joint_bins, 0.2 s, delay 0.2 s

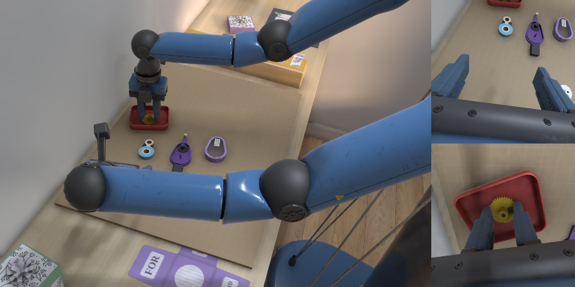R joints 2 43 43 0 -87 -90, 670 -239 854, 0 0 -100, -100 4 0, 30. L joints 2 43 49 50 -95 88, 665 70 959, -3 -77 -64, -100 4 0, 94. Torso joints 708. Base. Camera 478 656 1629, 0 -72 -69, -99 -7 7

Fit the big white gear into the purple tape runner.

128 124 147 128 114 128 81 128 128 128 128 128 128 255 128 128 128 128
